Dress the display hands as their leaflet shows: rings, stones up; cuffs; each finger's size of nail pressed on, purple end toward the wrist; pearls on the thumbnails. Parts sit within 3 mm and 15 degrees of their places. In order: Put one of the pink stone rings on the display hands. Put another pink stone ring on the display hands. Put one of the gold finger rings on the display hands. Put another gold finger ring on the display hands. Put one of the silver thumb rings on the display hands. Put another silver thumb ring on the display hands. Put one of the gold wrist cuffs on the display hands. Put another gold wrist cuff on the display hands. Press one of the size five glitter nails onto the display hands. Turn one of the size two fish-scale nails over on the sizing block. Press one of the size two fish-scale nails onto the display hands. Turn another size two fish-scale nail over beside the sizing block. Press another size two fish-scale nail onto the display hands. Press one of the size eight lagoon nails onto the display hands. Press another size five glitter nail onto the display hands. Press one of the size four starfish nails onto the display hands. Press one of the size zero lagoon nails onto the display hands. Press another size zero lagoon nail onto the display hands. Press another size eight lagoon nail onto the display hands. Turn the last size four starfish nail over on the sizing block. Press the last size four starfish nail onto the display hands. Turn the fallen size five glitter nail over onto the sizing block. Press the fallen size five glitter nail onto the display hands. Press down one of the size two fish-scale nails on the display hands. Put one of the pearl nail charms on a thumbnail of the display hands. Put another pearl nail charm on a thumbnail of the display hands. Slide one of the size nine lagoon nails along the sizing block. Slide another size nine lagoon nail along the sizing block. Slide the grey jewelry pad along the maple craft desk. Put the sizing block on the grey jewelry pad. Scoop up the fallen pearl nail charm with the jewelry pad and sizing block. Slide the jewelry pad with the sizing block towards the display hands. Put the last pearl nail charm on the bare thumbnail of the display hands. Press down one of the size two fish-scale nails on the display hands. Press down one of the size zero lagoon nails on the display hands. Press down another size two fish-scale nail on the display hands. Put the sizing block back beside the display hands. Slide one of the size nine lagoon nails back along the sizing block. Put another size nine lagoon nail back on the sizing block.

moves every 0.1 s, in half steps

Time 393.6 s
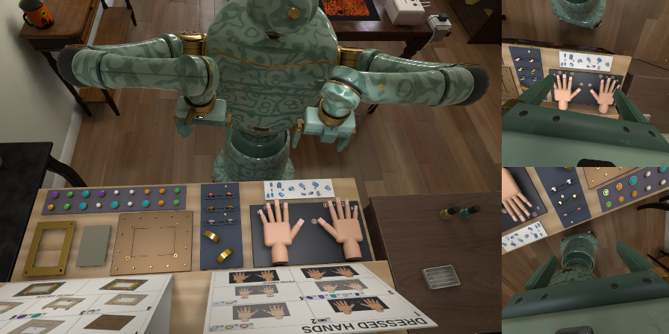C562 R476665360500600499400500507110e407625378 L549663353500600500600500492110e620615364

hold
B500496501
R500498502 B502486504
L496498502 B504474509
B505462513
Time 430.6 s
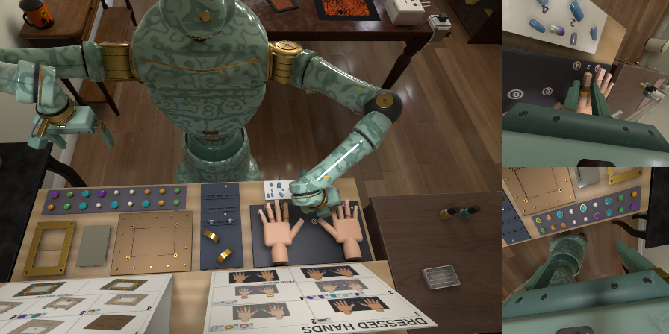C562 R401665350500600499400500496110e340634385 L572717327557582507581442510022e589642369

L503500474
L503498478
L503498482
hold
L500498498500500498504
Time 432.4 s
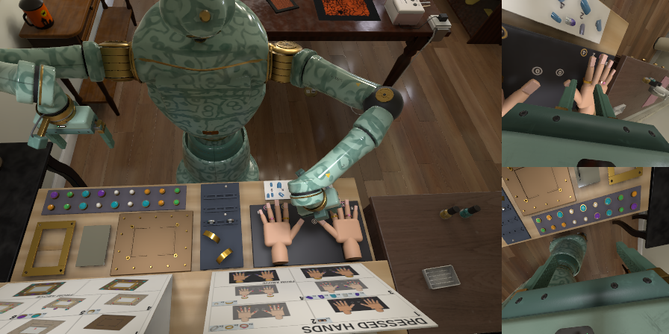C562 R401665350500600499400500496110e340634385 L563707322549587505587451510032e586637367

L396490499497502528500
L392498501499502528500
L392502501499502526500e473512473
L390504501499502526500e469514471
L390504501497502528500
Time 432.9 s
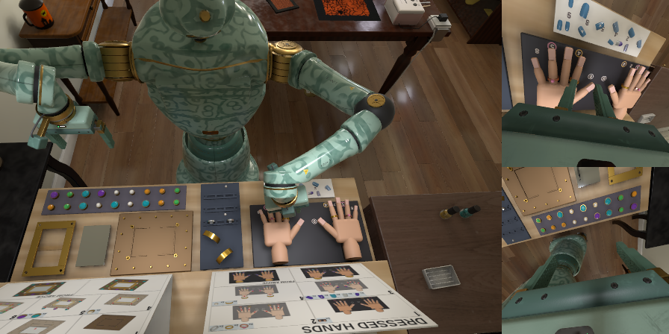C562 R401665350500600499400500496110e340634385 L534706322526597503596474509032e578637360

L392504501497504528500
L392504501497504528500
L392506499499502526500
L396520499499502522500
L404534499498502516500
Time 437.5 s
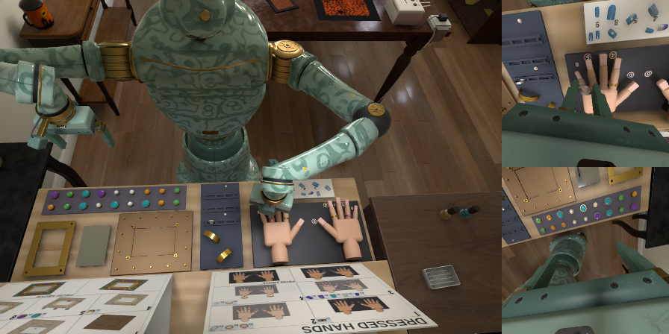C562 R401665350500600499400500496110e340634385 L522707322498600499595502470025e581645361

L608500503500538498500
L606500503500538498500
L600504503500536498500
L590512501500532498500
L558530498500522498500
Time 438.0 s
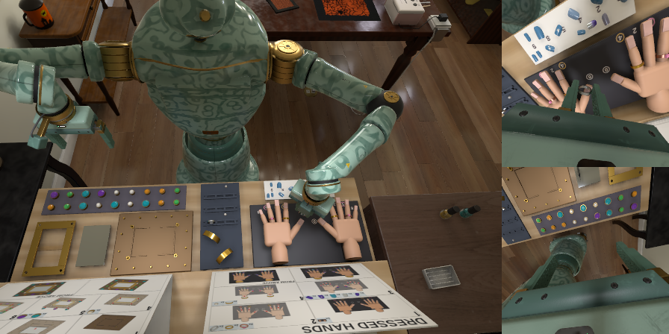C562 R401665350500600499400500496110e340634385 L548709322499600499581501441025e596651377

L524544495500512500500
L506538496
L500524496
L498510500
hold
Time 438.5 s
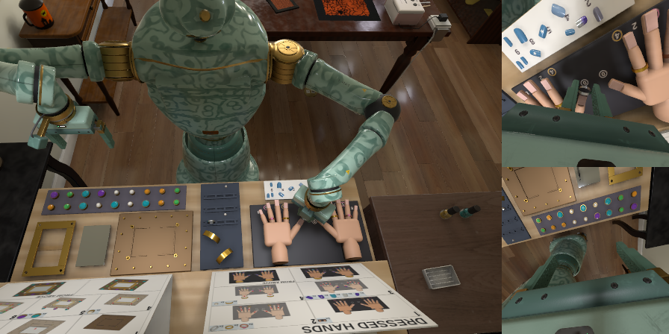C562 R401665350500600499400500496110e340634385 L550717321499600499579501438025e596655378

hold
hold
L500500500
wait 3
L496498496
L492498490
L488498484
L485498480
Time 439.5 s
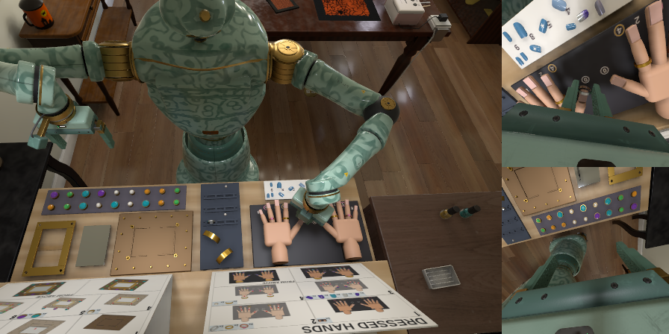C562 R401665350500600499400500496110e340634385 L548717319499600499579501438025e595655375

L483498478
L483500478
L485500482
L490498486
L494498494
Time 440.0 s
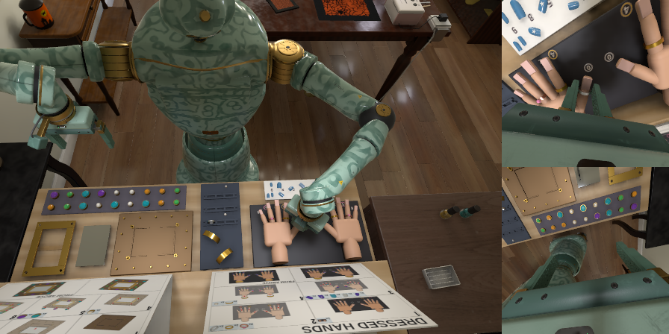C562 R401665350500600499400500496110e340634385 L544717314499600500579501438025e591655370

L498500498500500498510
L500500500500500498504
L500498500500500500500
hold
hold
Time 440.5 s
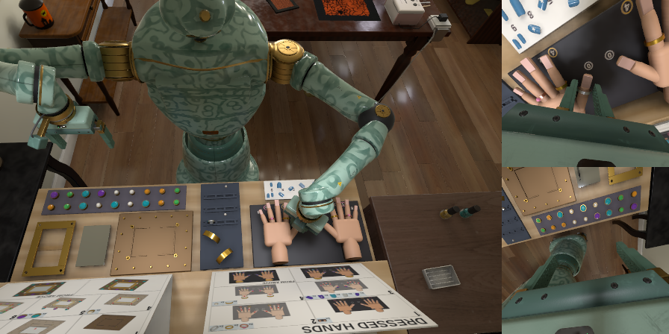C562 R401665350500600499400500496110e340634385 L544717314499600500579500438029e590655369

hold
hold
L502500506
L506498510
L506498510
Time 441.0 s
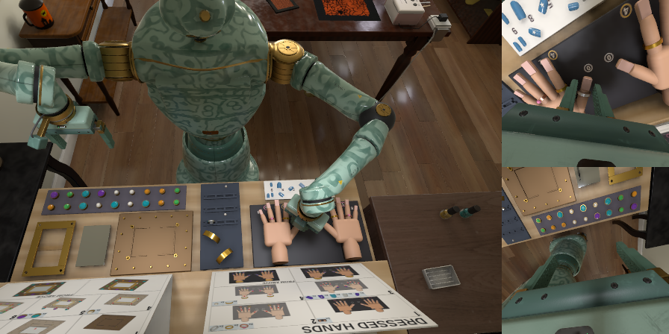C562 R401665350500600499400500496110e340634385 L544717315499600500579500438029e591655370

L506498508
hold
hold
L500500502500500500497
hold
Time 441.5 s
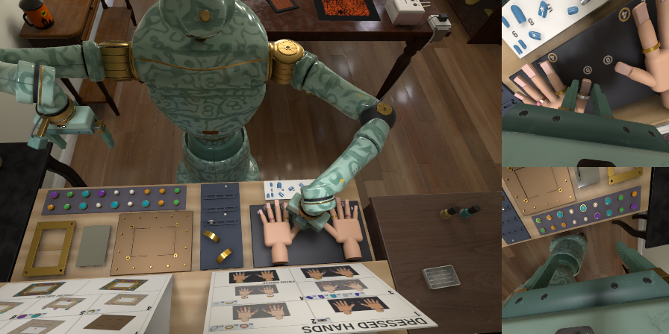C562 R401665350500600499400500496110e340634385 L545717316499600500579500439026e592655371

L500498500500500500497
L500498500
hold
L498500498
L496500496
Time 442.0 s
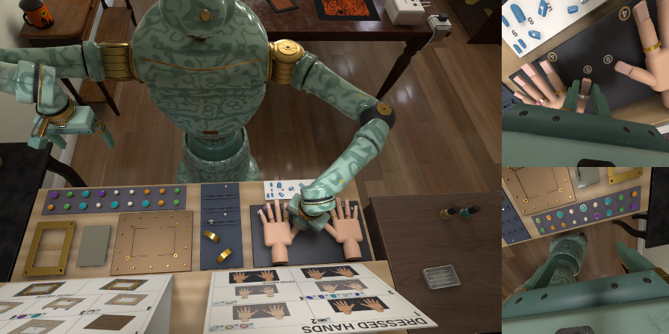C562 R401665350500600499400500496110e340634385 L545717315499600500579501438023e591655371

L494498494
L494498492
L494498492
L494500494
hold
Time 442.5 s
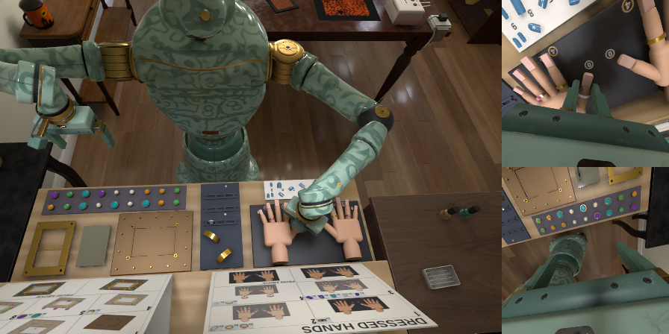C562 R401665350500600499400500496110e340634385 L543717313499600500579501438023e590655369

L500498500500500500503
L502498502
L502498504
L502500504
hold
hold
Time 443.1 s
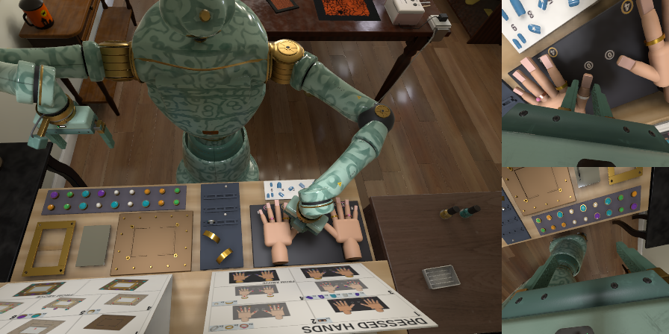C562 R401665350500600499400500496110e340634385 L544717314499600500579501438026e590655369

L500498502
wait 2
L500488500
L500476500
L498464502
L490458502500496500506
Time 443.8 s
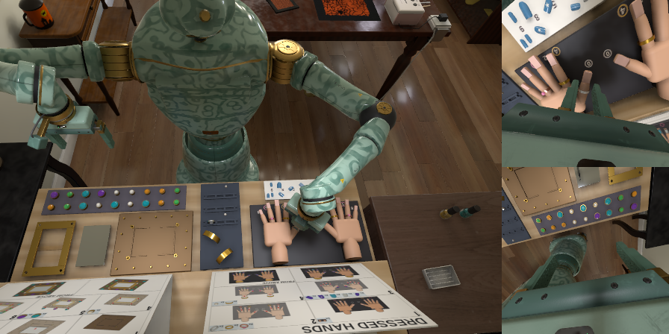C562 R401665350500600499400500496110e340634385 L543711314499600500579500439029e590653370

L464466505500486500500
L436482508500476500500
L416494510500468500500
L404498513500464500500
L400500513500464500500
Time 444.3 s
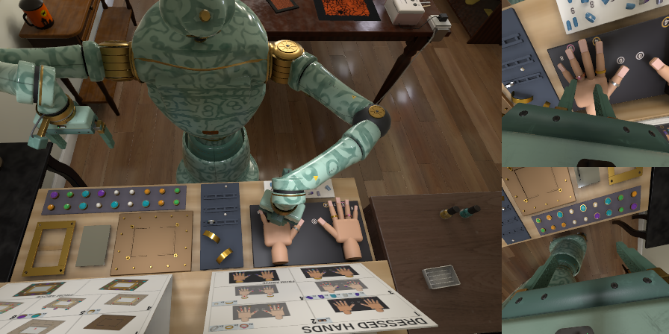C562 R401665350500600499400499496110e340634385 L523708316500600500592500462032e582648362

L400498513500464500500
L400500513500462502500
L400500513500462502500
L402502513500464502500
L404506511498468502500
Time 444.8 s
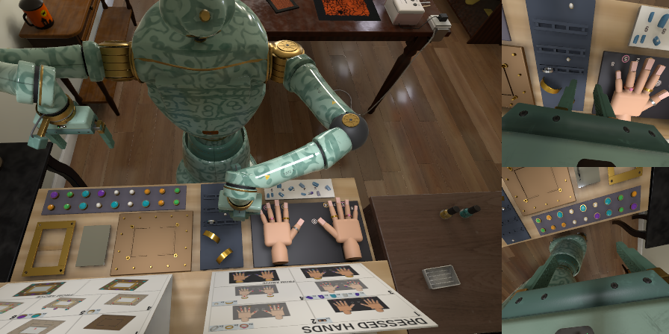C562 R401665350500600499400499496110e341634385 L496708319499600500600501496032e563643350

L410520509498476500500
L418530504500484500500
L434534502500492502500
L452534501
L470526499
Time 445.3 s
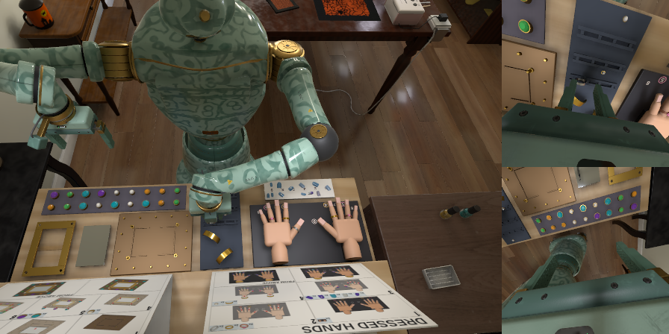C562 R401665350500600499400500496110e340634385 L477717320500600500600500507032e545645344

L482514501
L492506500
hold
hold
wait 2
L502506502
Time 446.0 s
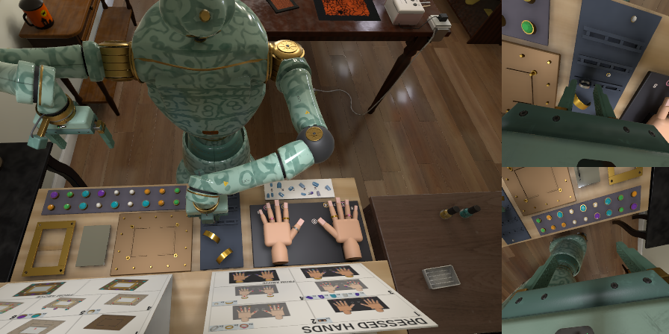C562 R401665350500600499400500496110e340634385 L476718320499600500600501506032e543647344

L502514502
L500518500
L500520500
L500518500
L500514500
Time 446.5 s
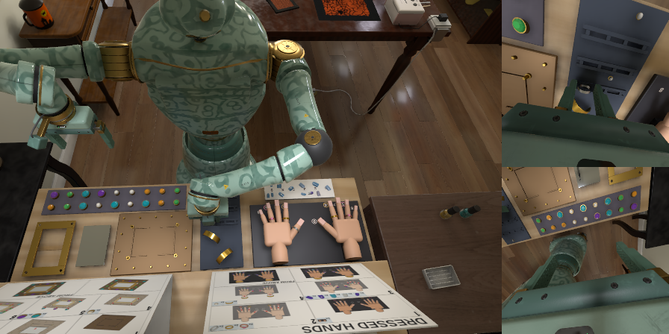C562 R401665350500600499400500496110e340634385 L476723320499600500600501506032e543650343

hold
L500502502
L500500502500500500497
hold
L500498500500500500497
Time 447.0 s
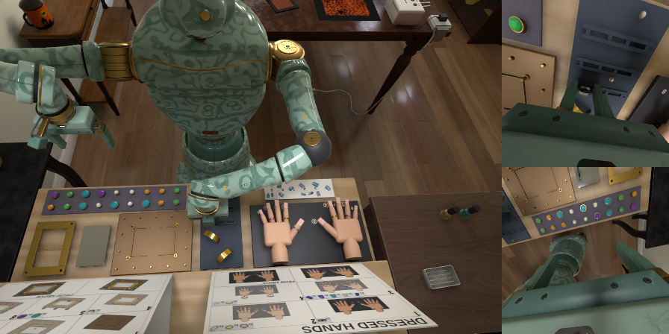C562 R401665350500600499400500496110e340634385 L476724320499600500600501506029e543651343

L500498502500500500497
L500498502500500500497
L500498500500500500497
hold
L500500502500500500497
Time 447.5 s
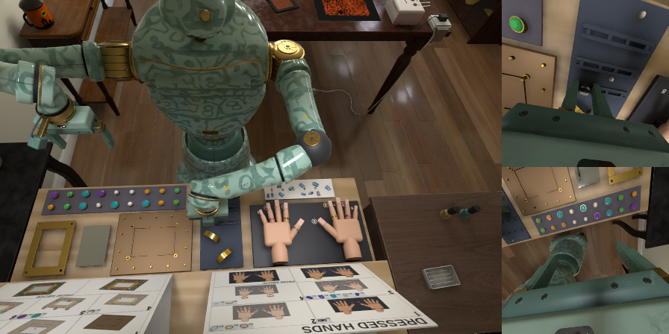C562 R401665350500600499400500496110e340634385 L476724320499600500600501506025e543651343

hold
hold
L502488500
L504474500
L516464502500498500500
L534460505500496500500
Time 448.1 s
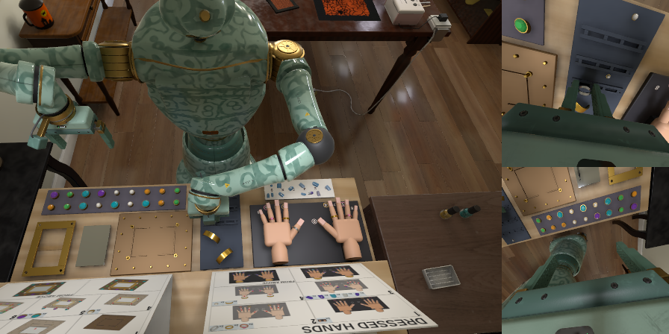C562 R400665350500600499400500496110e340634385 L477719320499600500600501507025e544648344

L560460506500492500500
L584462508500488500500
L594466507500486500500
L596470507500484500500
L600476507502480500500
